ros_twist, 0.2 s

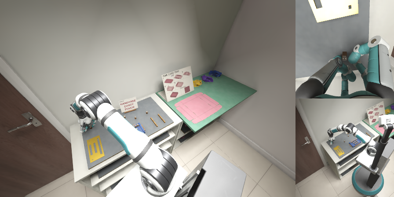R 717 83 43, 0 0 -100, 99 15 0, 33, tips 0 28 100, 25 -8 109, 11 15 147, -16 22 108, -18 -5 147. Base. Camera 1 127 854, 51 -53 -67, -72 -69 0

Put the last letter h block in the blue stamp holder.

twist: {linear: {x: 0.000, y: 0.000, z: 0.000}, angular: {x: 0.00, y: 0.00, z: 0.00}}
gripper: {position: 0.029}
thumb: {thumb_x: 0.000, thumb_y: 0.000, thumb_z: 0.000}
index: {index_x: 0.000, index_y: 0.000, index_z: 0.000}
middle: {middle_x: -0.025, middle_y: -0.034, middle_z: -0.010}
ring: {ring_x: 0.000, ring_y: 0.000, ring_z: 0.000}
little: {little_x: 0.040, little_y: 0.012, little_z: -0.008}
cmd_vel: {linear: {x: 0.000, y: 0.000}, angular: {z: 0.00}}
